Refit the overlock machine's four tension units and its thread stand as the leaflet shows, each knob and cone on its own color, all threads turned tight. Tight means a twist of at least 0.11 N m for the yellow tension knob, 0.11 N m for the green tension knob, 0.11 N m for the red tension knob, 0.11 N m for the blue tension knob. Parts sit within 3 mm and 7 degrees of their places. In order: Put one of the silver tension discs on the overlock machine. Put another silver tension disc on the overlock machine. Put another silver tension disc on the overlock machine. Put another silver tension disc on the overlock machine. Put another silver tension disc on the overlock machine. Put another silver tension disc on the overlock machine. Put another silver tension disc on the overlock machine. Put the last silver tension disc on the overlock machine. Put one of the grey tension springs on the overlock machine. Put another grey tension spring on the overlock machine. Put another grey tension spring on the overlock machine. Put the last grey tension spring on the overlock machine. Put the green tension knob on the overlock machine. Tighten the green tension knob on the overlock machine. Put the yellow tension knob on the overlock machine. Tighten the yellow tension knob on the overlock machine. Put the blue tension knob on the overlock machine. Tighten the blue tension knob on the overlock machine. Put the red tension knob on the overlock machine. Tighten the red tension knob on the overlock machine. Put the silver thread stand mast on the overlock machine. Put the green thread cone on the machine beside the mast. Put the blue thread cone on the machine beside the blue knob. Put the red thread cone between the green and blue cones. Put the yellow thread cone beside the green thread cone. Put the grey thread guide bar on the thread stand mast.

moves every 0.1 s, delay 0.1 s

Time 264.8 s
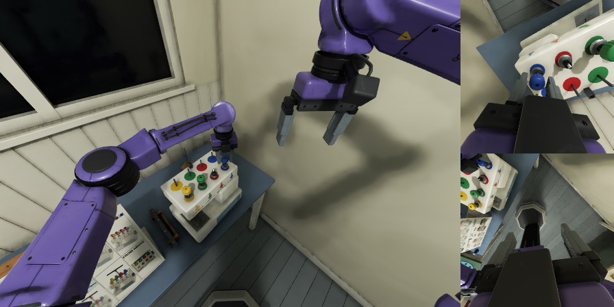C543 R542554318500600500600500503094e605527270 L496619366500600500409500459040e437564306

L500499499500428500500
L499499500500428500500e505485497
L500500500500428500500
L500500500499428500500
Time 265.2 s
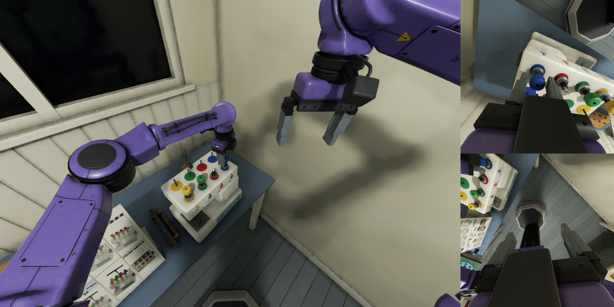C543 R542554318500600500600500503094e605527270 L495619366500600500469500405040e438559305

L500500500499428500500e507486495
L500499500500428500500
L500499500500428500500
L500500499500428500500e508486495
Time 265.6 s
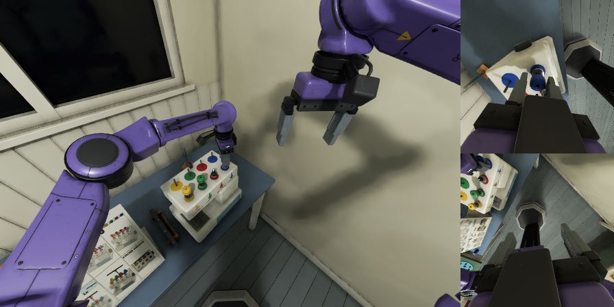C543 R542554318500600500600500503094e605527270 L496619366500600500549500413040e441554303

L500499500500428500500
L500500499500428500500
L500500500500428500500e510487494
L500500500500428500500
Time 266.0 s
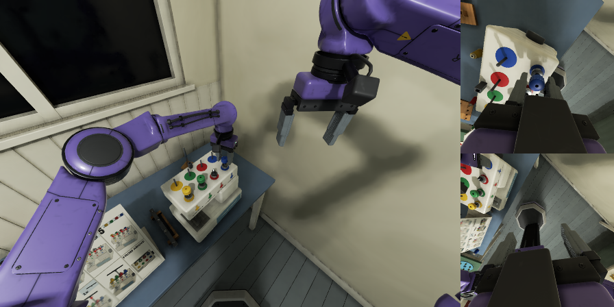C543 R542554318500600500600500503094e605527270 L496619366500600500597500477040e444549301

L500499500500428500500
L499500500500428500500
L500499500500428500500e512489492
L500500500500428500500
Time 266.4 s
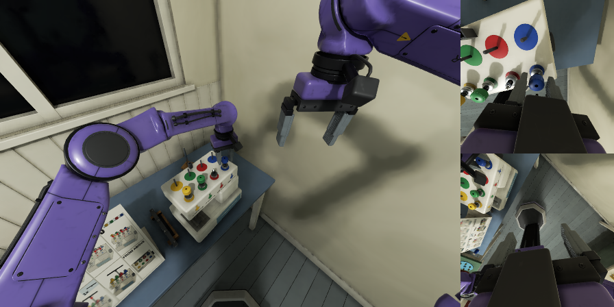C543 R542554318500600500600500503094e605527270 L496619366500600500582500557040e449545299

L500499500500432500500
L500499500500451500500
hold
L500500500500491500500
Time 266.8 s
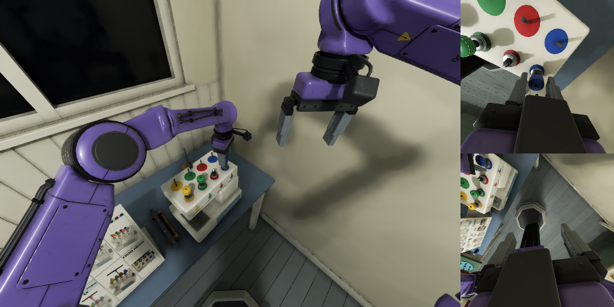C543 R542554318500600500600500503094e605527270 L496619366500600500525500597040e453543297

L499500500500498500460
hold
hold
L500500501
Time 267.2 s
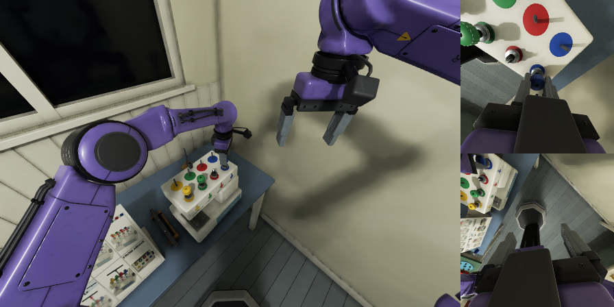C543 R542554318500600500600500503094e605527270 L495619366500600499521501598028e453543297

L500500501501504500500
L500500501501524500500e492503503
L500500501501546500500
L500500501501564500500
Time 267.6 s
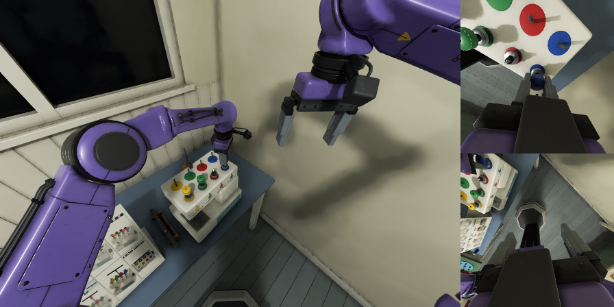C543 R542554318500600500600500503094e605527270 L495619366500600500541501591028e451544298

L500500501500570500500
L500500501500571499500e485512508
L500500501500572499500
L500501501500572499500
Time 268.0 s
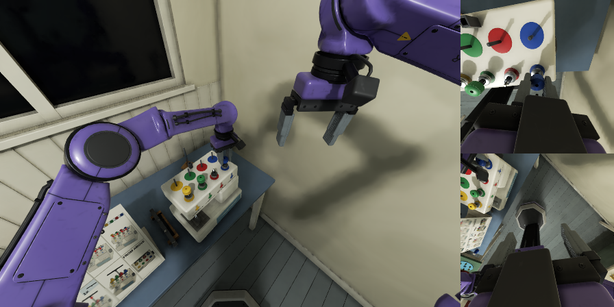C543 R542554318500600500600500503094e605527270 L496619366500600500595501533028e447547301

L500501501500572499500e486514507
L500501501500572499500
L500501501500572499500
L500501501500572500500e489516506
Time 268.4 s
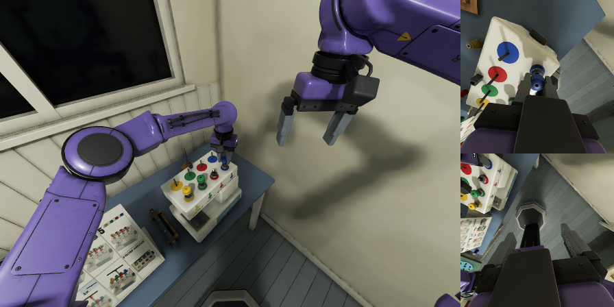C543 R542554318500600500600500503094e605527271 L496619366500600500588500452028e443551303

L500501501500572500500
L500501501500572500500
L500501501500572500500e492515505
L500501501500572500500
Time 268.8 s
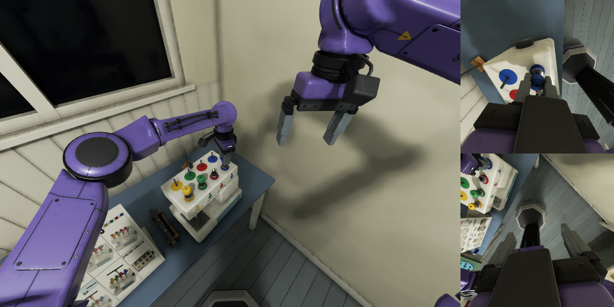C543 R542554318500600500600500503094e605527270 L496619366500600500524500403028e440556304

L500501501500572500500e493518505
L500501501500572500500
L500501501500572500500
L500501501500572500500e496517504
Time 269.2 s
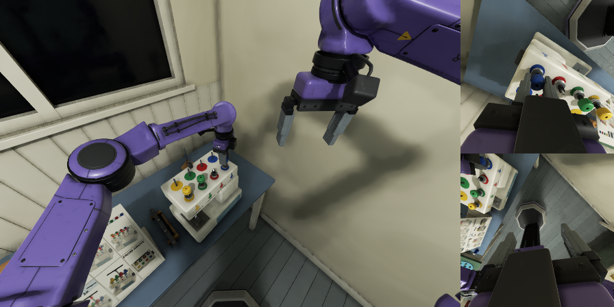C543 R542554318500600500600500503094e605527270 L496619366500600500444500417028e437561306

L500501501500572500500
L500501501500572500500e496520503
L500501501500572500500
L500501501500572500500
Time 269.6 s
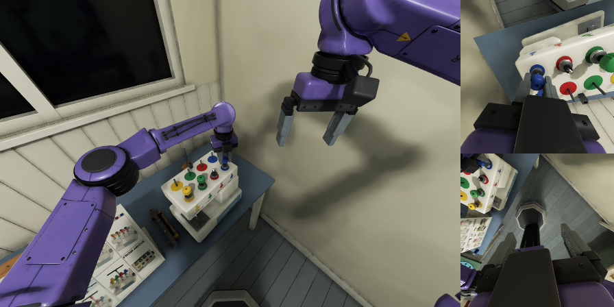C543 R542554318500600500600500503094e605527270 L496619366500600500401500485028e436567307

L500501501500572500500e500516502
L500501501500572500500
L500501501500572500500
L500501501500572500500e502517501
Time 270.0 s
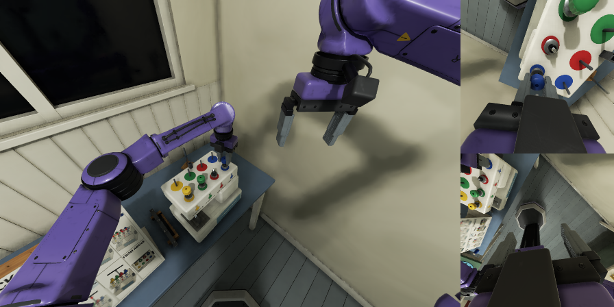C543 R542554318500600500600500503094e605527271 L496619366500600500422500562028e436572308

L500501501500568500500
L500501501500549500500
L500501501500527500500
hold
